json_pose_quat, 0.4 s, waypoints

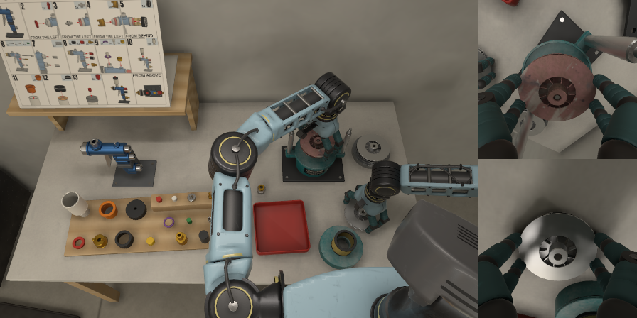R 385 -109 13, 0 0 -100, -86 -50 0, 85, tips 20 -49 131, 19 52 131, -19 51 131, -19 -50 131. L 552 23 137, 1 0 -100, 79 61 0, 85, tips 19 50 131, 19 -51 131, -19 -51 131, -19 51 131. Base. Camera -10 200 1032, 49 5 -87, 2 -100 -4
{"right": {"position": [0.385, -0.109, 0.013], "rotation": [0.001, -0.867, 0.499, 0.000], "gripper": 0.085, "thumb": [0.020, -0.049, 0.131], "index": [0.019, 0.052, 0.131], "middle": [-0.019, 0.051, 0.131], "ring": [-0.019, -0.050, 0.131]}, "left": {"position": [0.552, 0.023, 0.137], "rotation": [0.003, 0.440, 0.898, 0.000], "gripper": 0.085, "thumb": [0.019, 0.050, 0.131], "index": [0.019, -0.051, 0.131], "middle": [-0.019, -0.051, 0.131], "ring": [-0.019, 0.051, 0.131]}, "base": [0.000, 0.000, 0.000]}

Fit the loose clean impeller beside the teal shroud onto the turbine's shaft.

{"right": {"position": [0.385, -0.110, 0.012], "rotation": [-0.001, -0.866, 0.499, 0.000], "gripper": 0.070, "thumb": [0.019, -0.027, 0.130], "index": [0.019, 0.017, 0.129], "middle": [-0.019, 0.018, 0.129], "ring": [-0.019, -0.016, 0.128]}, "left": {"position": [0.509, 0.044, 0.225], "rotation": [0.002, 0.423, 0.906, -0.001], "gripper": 0.070, "thumb": [0.018, 0.030, 0.131], "index": [0.019, -0.017, 0.129], "middle": [-0.019, -0.016, 0.129], "ring": [-0.019, 0.017, 0.129]}}
